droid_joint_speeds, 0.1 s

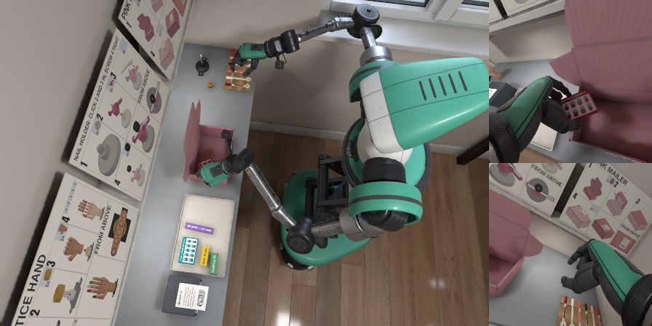R joints 32 84 -17 128 53 -53 56, 523 -288 270, 35 15 -92, 94 -7 35, 17, tips 15 24 124, 15 69 126, 6 43 75, -10 40 66, -22 39 60. L joints 43 13 -35 100 4 -92 73, 590 68 123, 16 -28 -95, -85 -53 1, 35, tips 15 -12 125, 15 -80 126, 6 -45 63, -10 -42 56, -22 -42 51. Torso joints 243. Base. Camera 439 517 1324, 2 -38 -92, -99 -12 3

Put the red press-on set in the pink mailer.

[0.00, 0.01, 0.00, 0.00, 0.01, 0.01, 0.00, 0.83, 0.000, 0.000, 0.000, 0.000, 0.000, 0.000, 0.000, 0.000, 0.000, 0.000, 0.000, 0.000, 0.000, 0.000, 0.000, 0.46, -0.05, -0.51, -0.40, 0.71, 0.52, -0.36, 0.79, 0.000, 0.000, 0.000, 0.000, 0.000, 0.000, 0.000, 0.000, 0.000, 0.000, 0.000, 0.000, 0.000, 0.000, 0.000, -0.002, 0.000, 0.000, 0.00]
